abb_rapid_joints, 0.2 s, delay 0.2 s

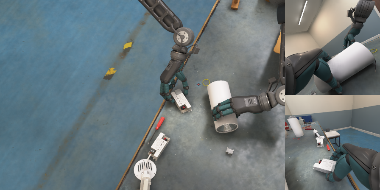R joints 45 -18 -92 42 -6 -58 146, 554 217 21, 37 50 -79, 80 -59 0, 48, tips 15 15 125, 24 78 126, 7 78 125, -10 40 66. L joints 38 44 -51 34 147 -69 -114, 572 408 45, 26 -44 -86, -43 75 -51, 85, tips 15 4 125, 21 -95 126, 4 -96 126, -13 -97 122. Torso joints 408. Base. Camera 1242 498 1352, -42 -27 -87, -42 90 -8
T_ROB_R: MoveAbsJ [45.5,-18.3,-91.8,41.9,-5.9,-58.1,145.5], vmax, fine, tool0;
T_ROB_R: g_MoveTo 47.9;
T_ROB_R: Set_thumb [15.2,15.2,124.5];
T_ROB_R: Set_index [23.5,77.9,125.7];
T_ROB_R: Set_middle [6.6,78.4,125.2];
T_ROB_R: Set_ring [-9.9,40.0,66.1];
T_ROB_L: MoveAbsJ [38.4,44.5,-51.2,34.2,146.6,-68.9,-114.4], vmax, fine, tool0;
T_ROB_L: g_MoveTo 84.8;
T_ROB_L: Set_thumb [15.2,4.0,125.2];
T_ROB_L: Set_index [20.8,-95.1,125.9];
T_ROB_L: Set_middle [4.0,-96.5,125.6];
T_ROB_L: Set_ring [-12.6,-97.1,121.8];
Set_torso [407.8];
Set_base [0.0,0.0,0.0];

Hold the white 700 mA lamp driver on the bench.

T_ROB_R: MoveAbsJ [45.4,-18.3,-91.7,42.1,-5.9,-58.3,145.5], vmax, fine, tool0;
T_ROB_R: g_MoveTo 21.0;
T_ROB_R: Set_thumb [16.2,39.1,119.8];
T_ROB_R: Set_index [22.6,63.9,123.8];
T_ROB_R: Set_middle [5.6,65.1,122.5];
T_ROB_R: Set_ring [-9.9,40.0,63.1];
T_ROB_L: MoveAbsJ [38.5,44.4,-51.2,34.2,146.5,-68.7,-114.3], vmax, fine, tool0;
T_ROB_L: g_MoveTo 62.2;
T_ROB_L: Set_thumb [15.3,-14.0,127.5];
T_ROB_L: Set_index [20.9,-82.2,126.5];
T_ROB_L: Set_middle [4.0,-88.6,125.7];
T_ROB_L: Set_ring [-12.7,-90.4,121.8];
Set_base [0.0,-0.1,0.0];
